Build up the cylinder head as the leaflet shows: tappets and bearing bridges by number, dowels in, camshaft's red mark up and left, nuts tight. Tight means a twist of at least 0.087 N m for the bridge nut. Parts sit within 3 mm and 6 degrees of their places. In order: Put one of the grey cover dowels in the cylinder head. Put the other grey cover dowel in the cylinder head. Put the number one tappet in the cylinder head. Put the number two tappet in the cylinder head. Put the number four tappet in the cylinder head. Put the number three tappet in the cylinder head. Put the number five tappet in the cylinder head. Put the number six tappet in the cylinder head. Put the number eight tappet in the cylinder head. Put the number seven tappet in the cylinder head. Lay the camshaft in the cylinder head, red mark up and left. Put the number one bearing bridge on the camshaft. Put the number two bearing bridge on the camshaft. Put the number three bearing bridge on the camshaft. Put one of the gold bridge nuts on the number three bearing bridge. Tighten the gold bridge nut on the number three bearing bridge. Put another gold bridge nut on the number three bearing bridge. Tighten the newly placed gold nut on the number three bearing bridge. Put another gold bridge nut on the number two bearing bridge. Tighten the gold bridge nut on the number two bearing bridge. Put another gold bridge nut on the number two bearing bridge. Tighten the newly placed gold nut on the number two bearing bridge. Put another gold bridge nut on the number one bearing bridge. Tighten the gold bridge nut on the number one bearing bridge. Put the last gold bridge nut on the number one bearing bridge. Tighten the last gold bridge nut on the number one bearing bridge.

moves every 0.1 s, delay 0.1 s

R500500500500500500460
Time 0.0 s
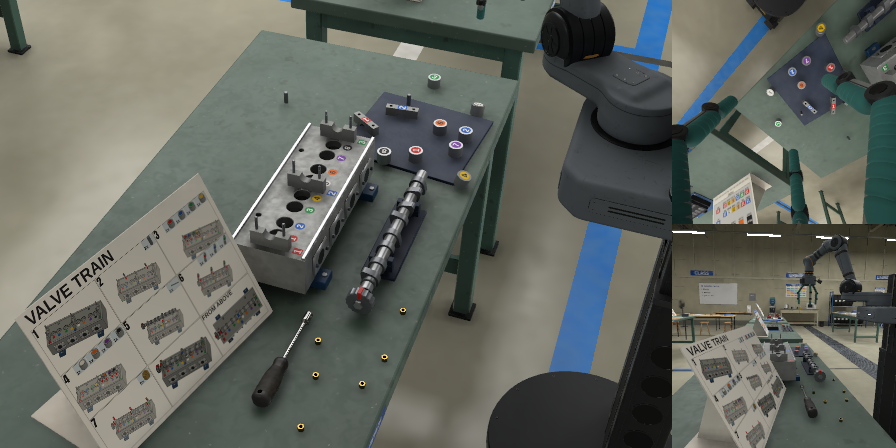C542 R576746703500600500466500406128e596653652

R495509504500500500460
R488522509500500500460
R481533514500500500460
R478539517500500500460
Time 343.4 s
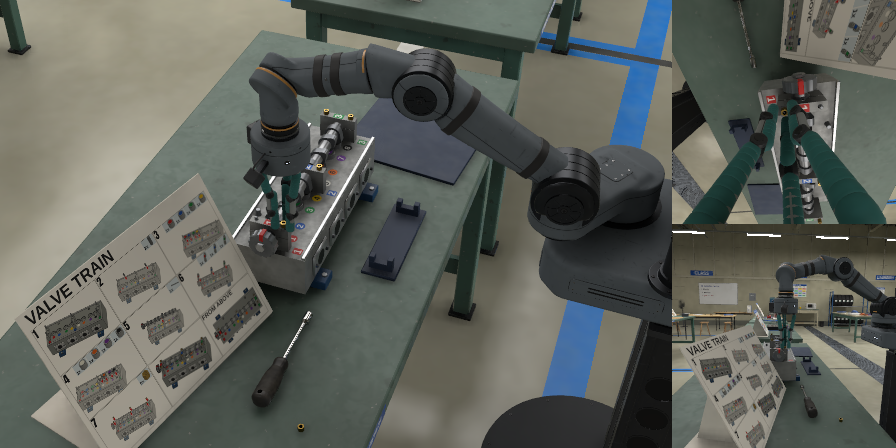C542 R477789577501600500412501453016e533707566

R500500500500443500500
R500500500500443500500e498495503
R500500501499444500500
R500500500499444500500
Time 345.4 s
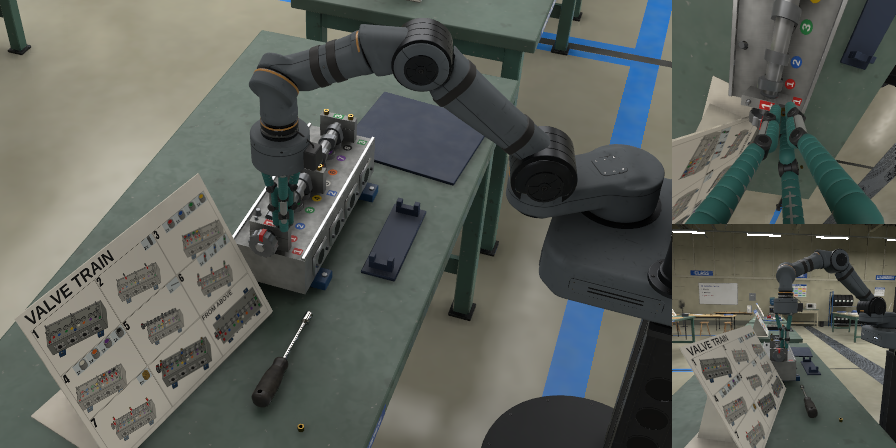C542 R476789577500600500579500561009e533699572

R501500500500502500500
R501500500500514500500
R501500500500529500500
R501500500500543499500
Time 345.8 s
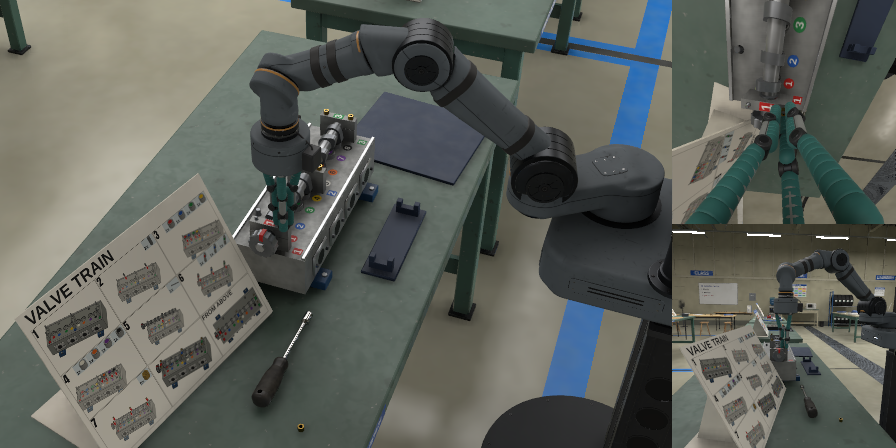C542 R476789577500600500591500542008e533699572

R501500500500552499500
R501500500500555500500
R501500500500556500500e501506494
R501500500500556500500
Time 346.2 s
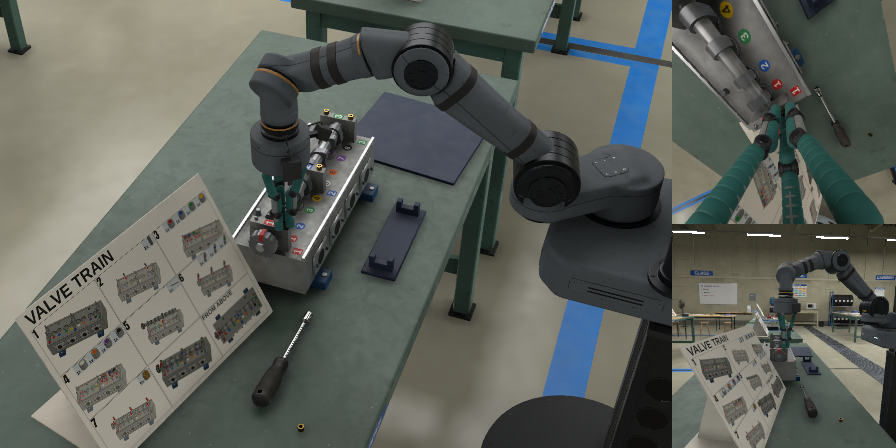C542 R476789577500600500596500472008e533700571

R501500500500556500500
R501500500500556500500
R501500500500556499500
R501500500500556499500
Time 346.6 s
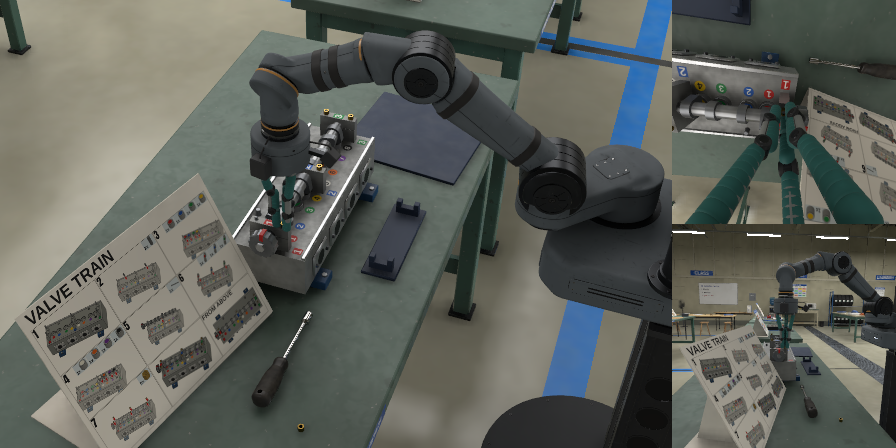C542 R476789577500600500542500409008e533702568

R501500500500557500500e501508495
R501500500500556500500
R501500500500556500500
R501500501500556500500
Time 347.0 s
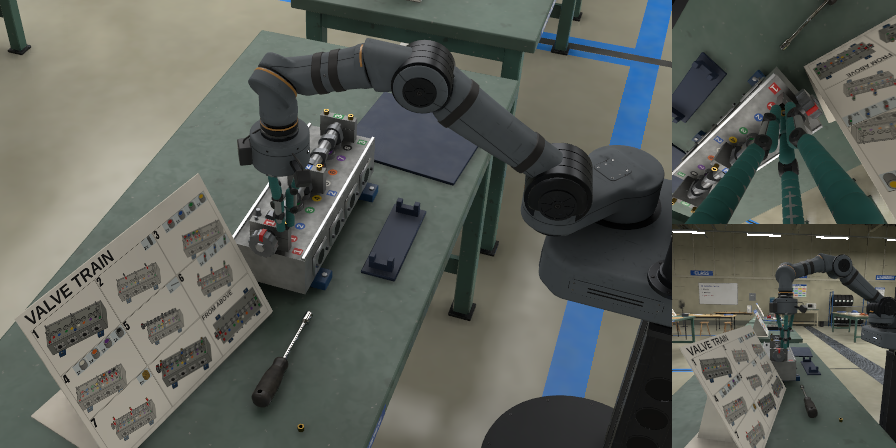C542 R476789577501600500458500409008e533705567

R501500500501556500500
R501500500501556500500
R501500500500556500500e501510496
R501500501500556500500
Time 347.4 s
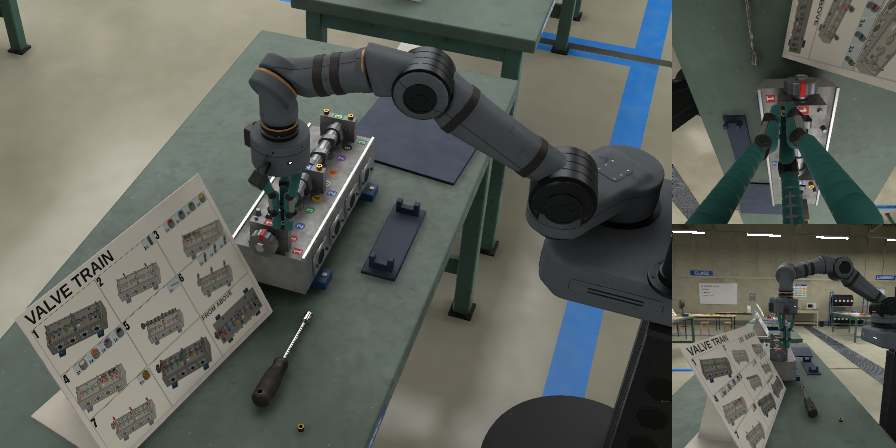C542 R476789577500600500401500484008e534709565

R502500501500556500500
R501500501500556500500
R501500500500556499500
R501500500500556499500
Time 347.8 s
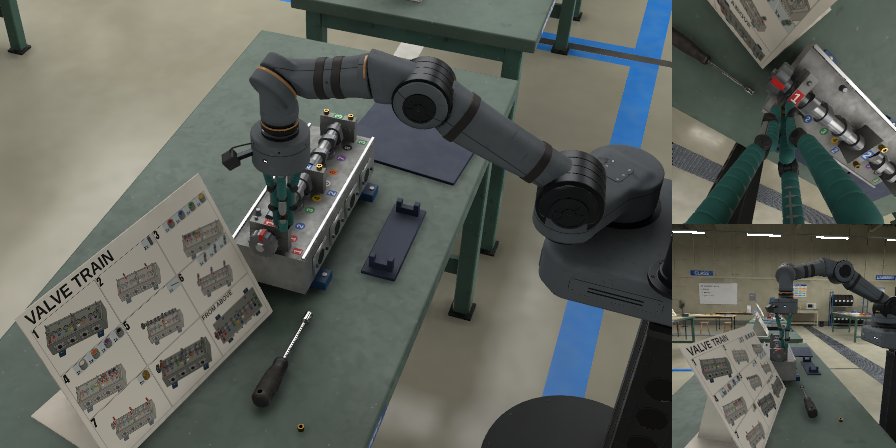C542 R476789577501600500423501564008e533712565

R501500500501555500500e501512496
R501500501501545500500
R501500501500531500500
R501500501500517500500
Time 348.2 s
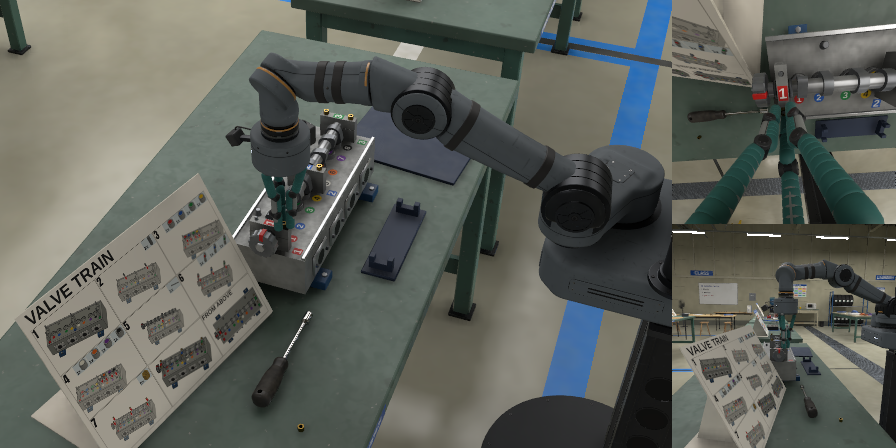C542 R476789577500600500478500597009e534715564

hold
hold
R501500501500500499510
hold
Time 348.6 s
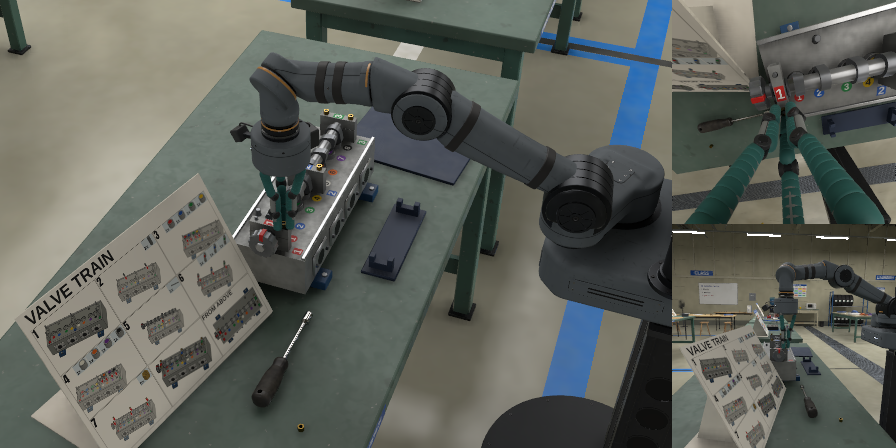C542 R476789577500600500483500598011e534716564

R501500500
hold
R500498498500499500500
R501487492500492500500
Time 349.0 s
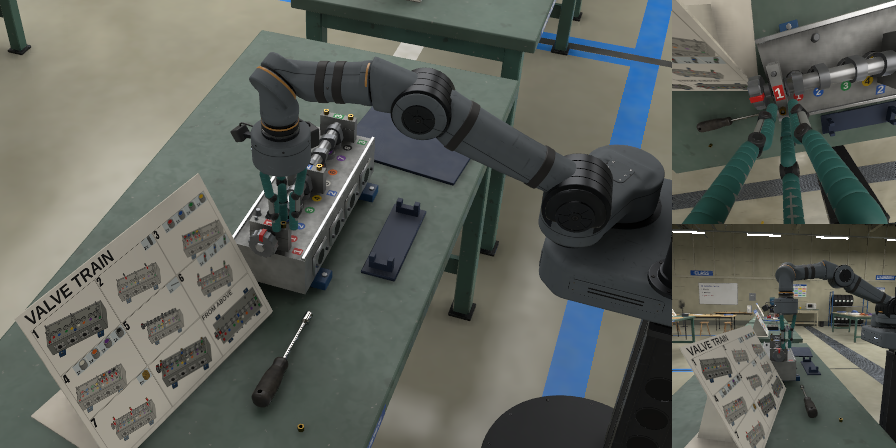C542 R477788577501600500482500598020e534715564

R502476483500484500500
R503475472500475500500
R504483465500468500500
R504493461500466500500
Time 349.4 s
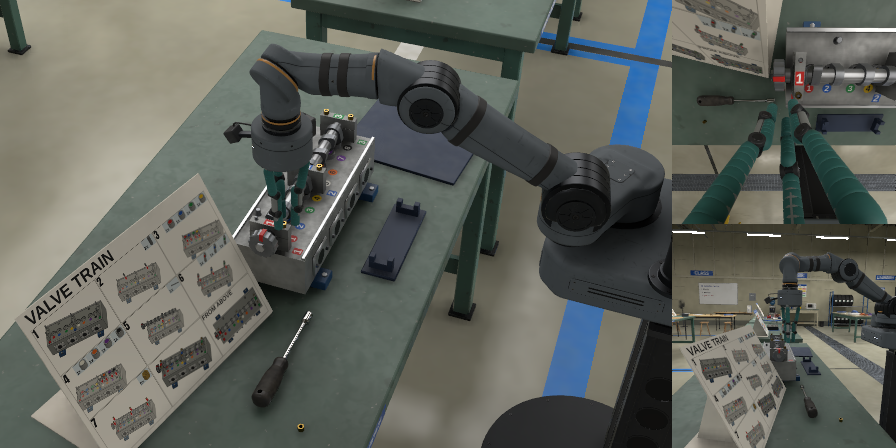C542 R478780568500600500454500589020e535710560

R504500462500465500500
R504508463500465500500
R503514462500466500500
R503519462500466500500
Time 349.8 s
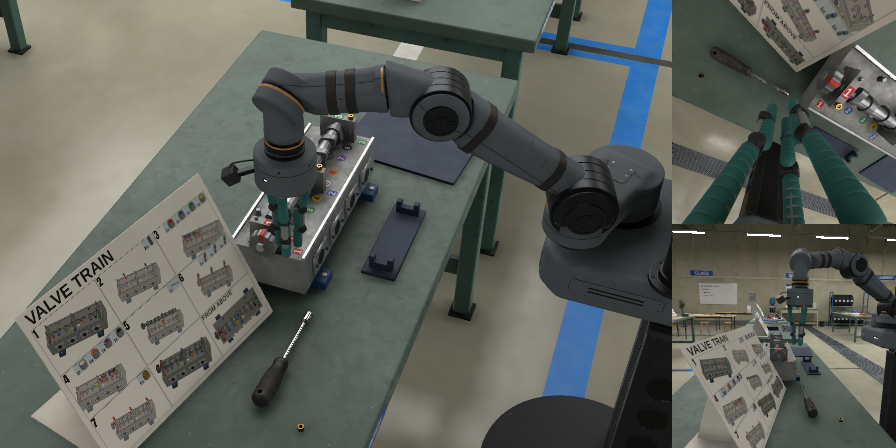C542 R480782549500600500412500547020e539707548

R504522462500465500500
R504524462499465500500e502509479
R504524463499466500500e501512479
R504525463500466500500
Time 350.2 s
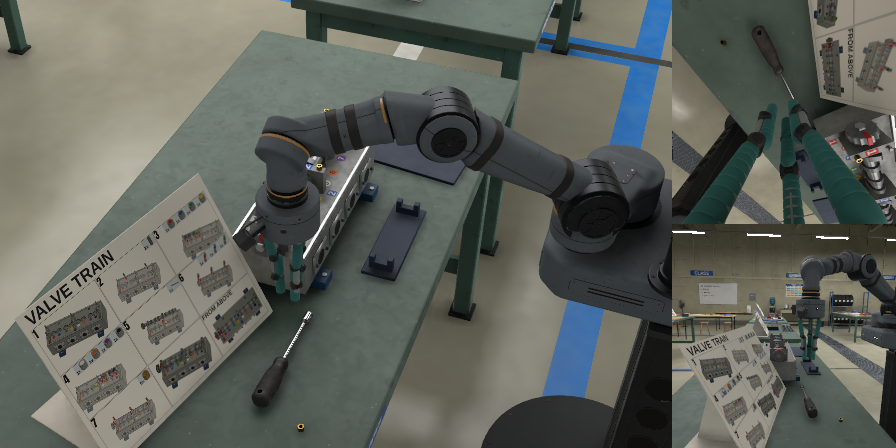C542 R482793532501600500400501495020e540711539

R504526462500465500500
R504527462499465500500
R504526463499466501500
R504526463499466501500
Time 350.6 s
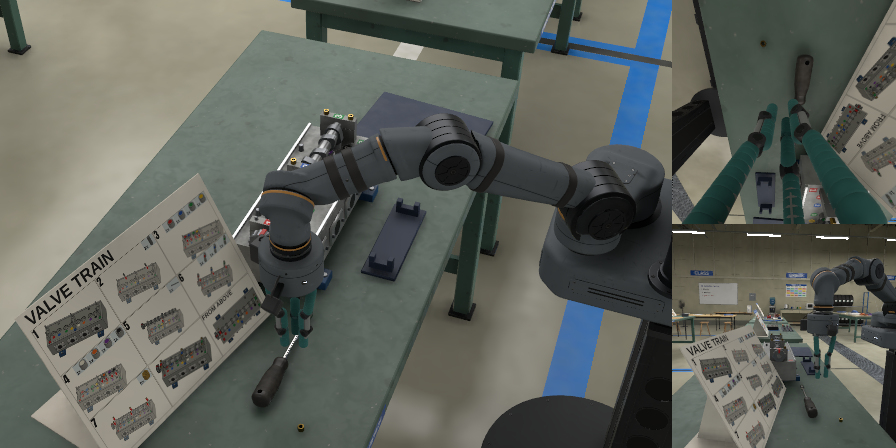C542 R485805515501600500417501445020e539716529

R504526462500466500500
R503526463500466500500
R503526465499468501500
R502523473499475501500
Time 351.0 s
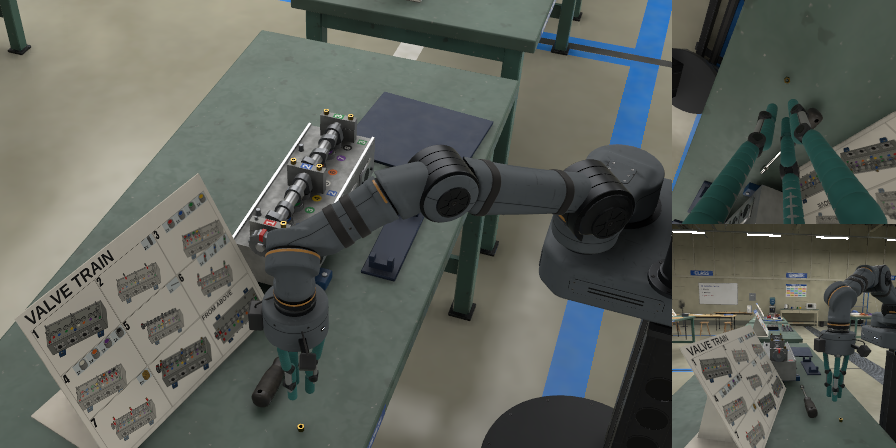C542 R487815501501600501450501413020e538722522

R502519483499484500500
R500512492499493500500
hold
R500499500499500501500
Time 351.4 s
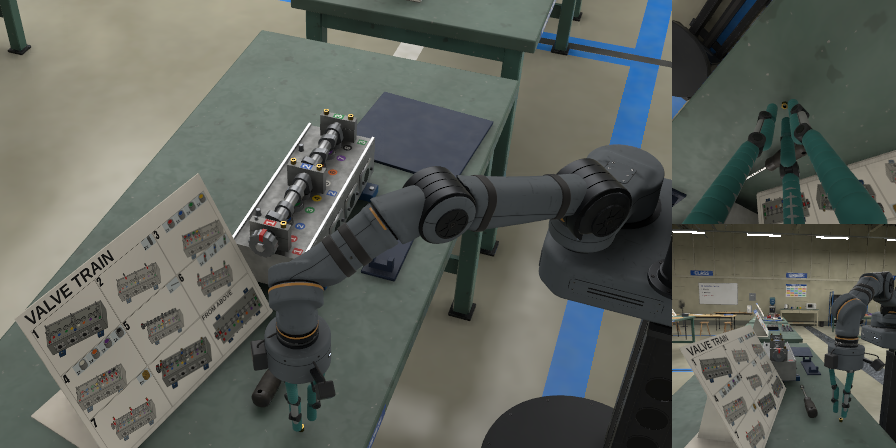C542 R487822494501600501469501405020e537728517

hold
hold
R499508500
R500516500
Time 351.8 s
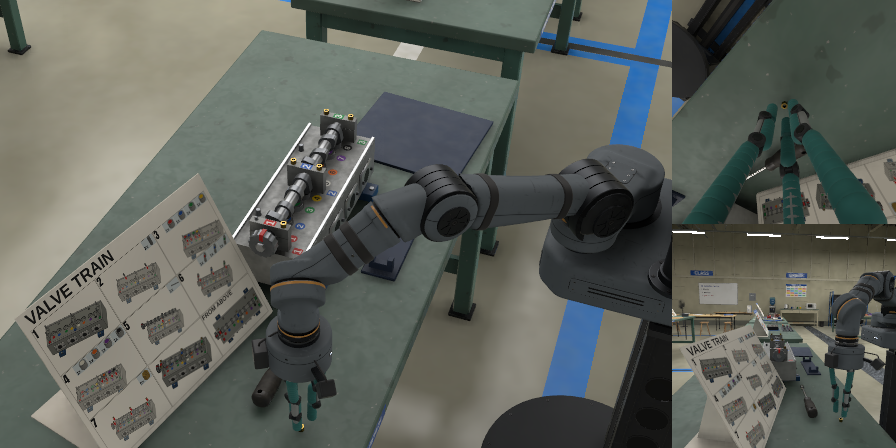C542 R487823495500600500469500405020e537728517

R500516500e499513498
R500511500
R500505500
hold
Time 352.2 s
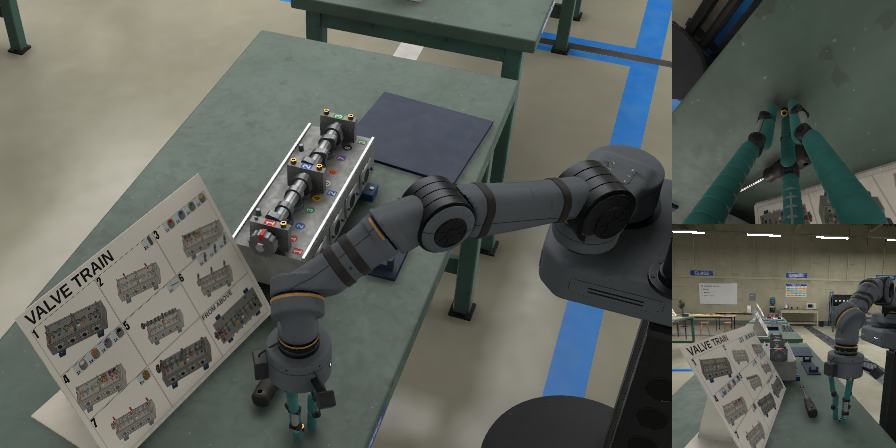C542 R487828494500600500469500405020e537732517

hold
R500500500500500500480
hold
hold
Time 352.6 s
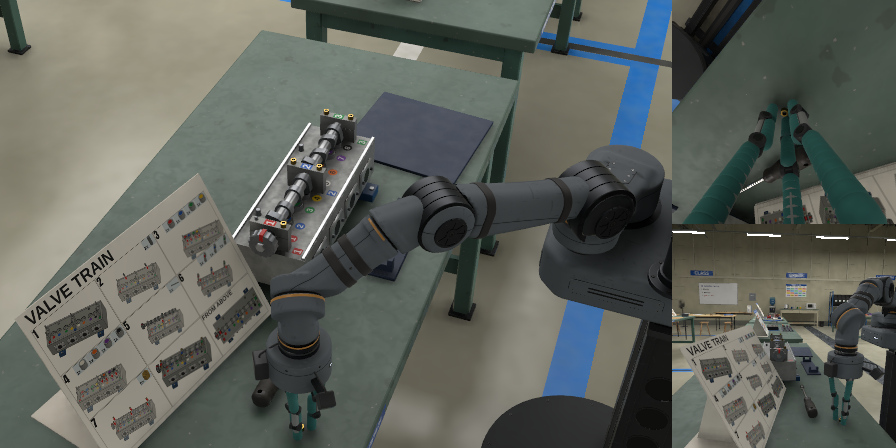C542 R487828494500600500469500405013e537732517

hold
hold
hold
hold
